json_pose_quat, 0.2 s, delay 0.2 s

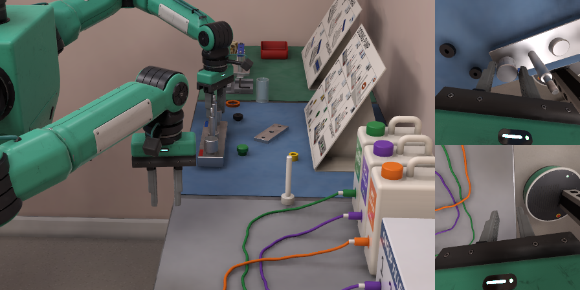R 449 -317 156, 0 1 -100, -100 -9 0, 31. L 510 358 69, 0 -1 -100, -52 -85 1, 41. Base. Camera 590 -1461 760, -4 92 -40, 100 4 0
{"right": {"position": [0.449, -0.317, 0.156], "rotation": [0.005, -0.738, 0.675, 0.004], "gripper": 0.031}, "left": {"position": [0.510, 0.358, 0.069], "rotation": [0.003, 0.963, -0.270, -0.001], "gripper": 0.041}, "base": [0.000, 0.000, 0.000]}

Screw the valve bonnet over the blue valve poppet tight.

{"left": {"rotation": [0.001, 0.994, 0.110, 0.001]}}
